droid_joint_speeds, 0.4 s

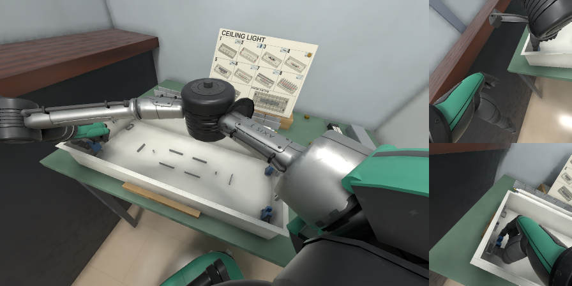R joints 97 -4 -94 66 49 -92 128, 610 94 62, 23 19 -95, 64 -77 0, 9, tips 15 31 124, 15 65 125, 7 45 63, -10 43 56, -22 42 51. L joints 30 45 3 132 46 -105 27, 461 285 141, 0 0 -100, -100 0 0, 96, tips 15 12 123, 21 -106 124, 4 -106 125, -13 -107 122, -28 -104 102. Torso joints 198. Base. Head -32 37. Camera 152 -46 426, 56 -42 -72, -52 -85 10

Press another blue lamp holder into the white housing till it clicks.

[-0.06, -0.09, -0.03, -0.14, -0.04, 0.08, -0.03, 1.00, 0.000, 0.000, 0.000, 0.000, 0.000, 0.000, 0.000, 0.000, 0.000, 0.000, 0.000, 0.000, 0.000, 0.000, 0.000, 0.00, 0.00, 0.00, 0.00, 0.00, 0.00, 0.00, 0.00, 0.000, 0.000, 0.000, 0.000, 0.000, 0.000, 0.000, 0.000, 0.000, 0.000, 0.000, 0.000, 0.000, 0.000, 0.000, 0.000, 0.000, 0.000, 0.000, 0.00, 0.00]
